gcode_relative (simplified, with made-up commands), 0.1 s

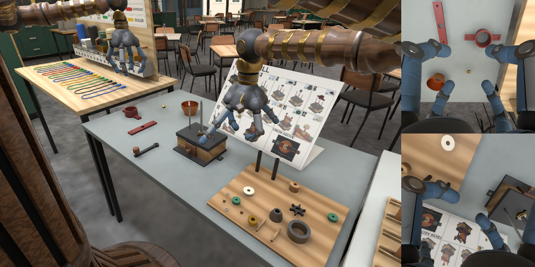R 493 -193 952, 0 0 -100, 37 93 0, 47, tips 0 -33 162, 146 0 158, 0 34 163, -146 0 158. L 500 460 1049, 0 0 -100, -71 71 0, 88, tips 0 54 179, 54 0 179, 0 -54 179, -53 0 179. Base. Camera -72 -517 1343, 64 57 -52, 67 -74 0

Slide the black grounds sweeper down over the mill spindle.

T1 G91 G1 X-2.9 Y-20.2 Z-10.8 A0.0 B0.0 C2.7 S46.6
T2 G91 G1 X0.0 Y0.0 Z0.0 A0.0 B0.0 C0.0 S88.1
